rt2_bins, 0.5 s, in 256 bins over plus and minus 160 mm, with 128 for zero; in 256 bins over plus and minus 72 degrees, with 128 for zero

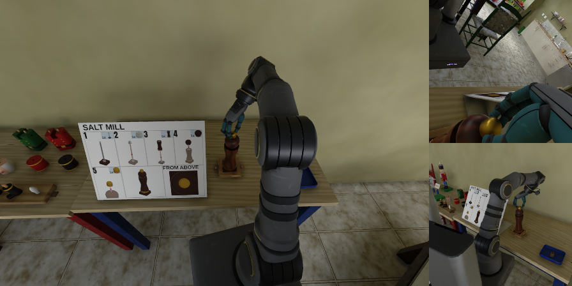R 426 -22 1019, 0 0 -100, -40 92 0, 18, tips 13 23 104, 21 54 106, 6 53 105. Base. Camera 16 140 1446, 65 -16 -74, -23 -97 0

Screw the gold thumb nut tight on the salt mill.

0 128 128 128 128 128 75 245 128 129 127 127 127 128 128 127 127 128 128 128
